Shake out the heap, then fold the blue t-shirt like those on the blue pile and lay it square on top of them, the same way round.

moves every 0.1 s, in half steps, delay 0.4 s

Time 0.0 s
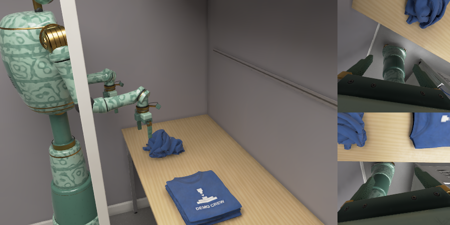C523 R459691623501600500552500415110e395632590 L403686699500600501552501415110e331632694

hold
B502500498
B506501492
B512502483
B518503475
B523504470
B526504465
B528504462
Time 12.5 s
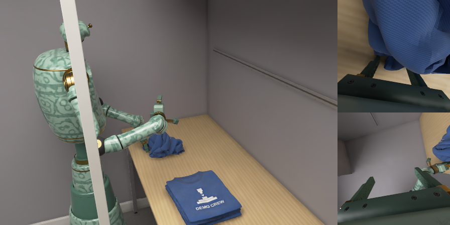C523 R482657635504500600500600500110e413667553 L449764706520598507531500405073e373682717

L502512501500500500460
L502512501500500500460
L502512501500500500460
L502500501500500500519
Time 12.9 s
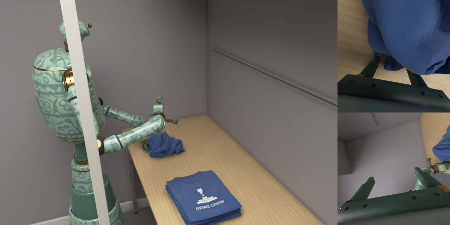C523 R481657635504500600500600500110e413667553 L449764706519598507531501405073e373682717

hold
hold
hold
hold
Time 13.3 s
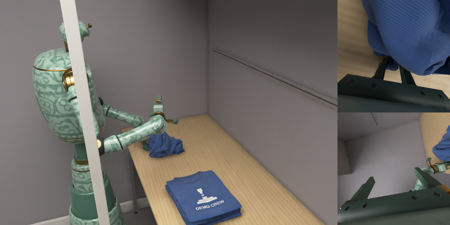C523 R481657635504500600500600500110e413667553 L449764706519598506531500405049e374682717

L500500500500500500460
L500500500500500500460
L500500500500500500460
L500500500500500500490
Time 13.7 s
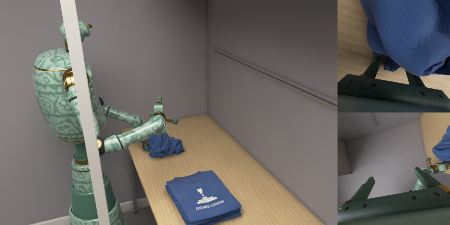C523 R481657635504500600500600500110e413667553 L450764706519598507531500405065e374682716

L499500502500500500490
L499500502500500500492
L500500500500500500492
hold
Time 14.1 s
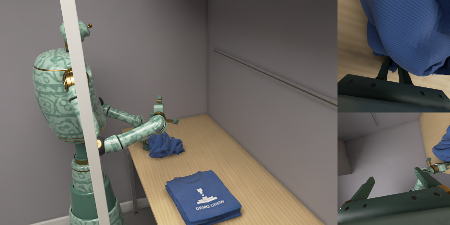C523 R482657635504500600500600500110e413667553 L450764706519598507531500405017e374682716

L500500500
hold
hold
hold
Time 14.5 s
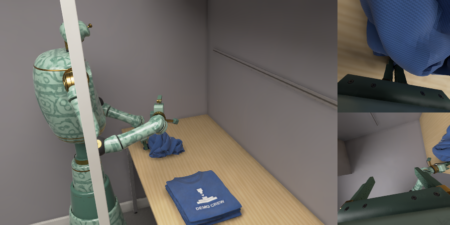C523 R482657635504500600500600500110e413667553 L450764706519598507531501405006e374682717

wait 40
L502480501501500498500
L505454503500500496500
L510428503500500496500
L513410505501500494500
L520400505502500492500
L523398507503500490500
L528400507505500491500e505498494
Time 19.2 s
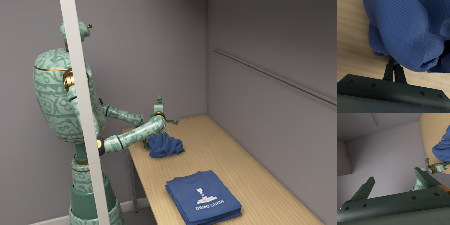C523 R482657635504500600500600500110e413667553 L450757707521598507531500405006e370683717

L529402508505500491500e514496494
L533400510504500488500
L533400510504500488500
L533402510503500490500
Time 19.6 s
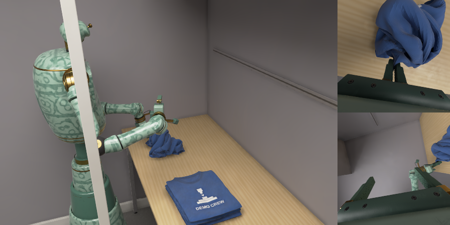C523 R482657635504500600500600500110e413667553 L454736708527596508531500405006e369683716

L533402510503500490500
L533400510505500489500
L531402509505500489500e545484482
L528402507503500490500e547480495
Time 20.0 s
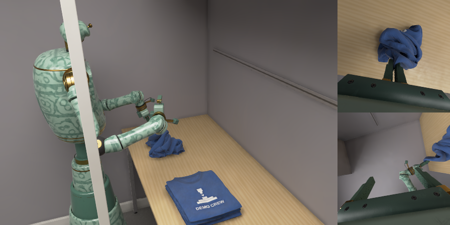C523 R482657635504500600500600500110e413667553 L460718710534594510530500405006e372682714

L523400507503500490500e547478499
L521398508505500487500e546476494
L519398507505498485500e545476500
L518396505505500485500e547474497
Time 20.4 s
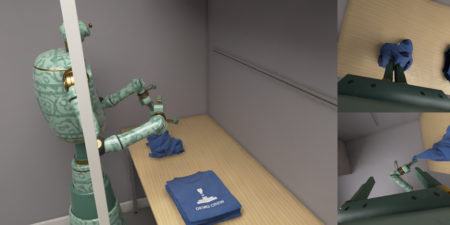C523 R482657635504500600500600500110e413667553 L468694712542590513530500405006e383679709

L518396505505500485500e547470488
L515398505505500485500e548466493
L515396505505500485500e548462493
L515396505505500485500e549458482
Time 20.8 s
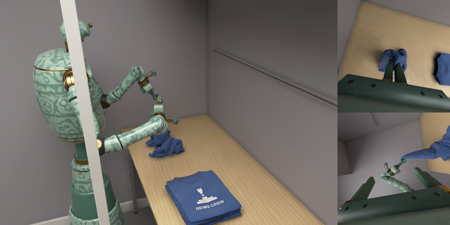C523 R482657635504500600500600500110e413667553 L472675714549586515531500405006e390675709

L513396505505500485500e548454482
L512396504505500485500e546452485
L510394503505500482500
L509394505505498482500
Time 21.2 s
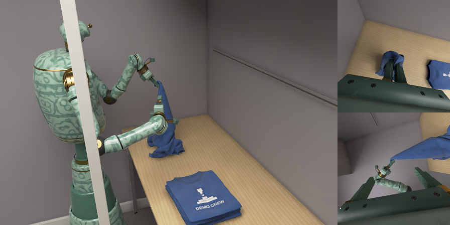C523 R482657635504500600500600500110e413667553 L475653715558579518530500405006e400667707

L508394502506498483500
L506394501505500485500
L504394500505500485500e537438498
L505396503506500483500
